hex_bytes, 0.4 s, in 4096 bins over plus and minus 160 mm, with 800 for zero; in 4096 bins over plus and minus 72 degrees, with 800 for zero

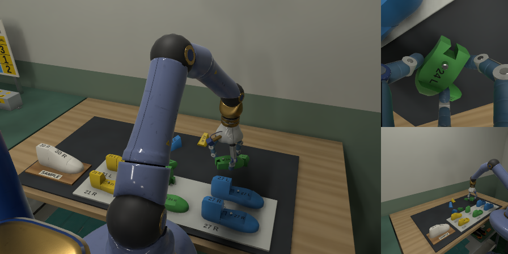R 129 648 847, 1 100 1, -19 -1 98, 60, tips 0 -41 147, 31 19 147, -32 18 147. Base. Camera 731, 0 52 85, 100 0 0

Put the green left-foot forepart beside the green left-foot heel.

CF56B58097FD7FEA7EAF08008008008167FB7FC800800800800800800
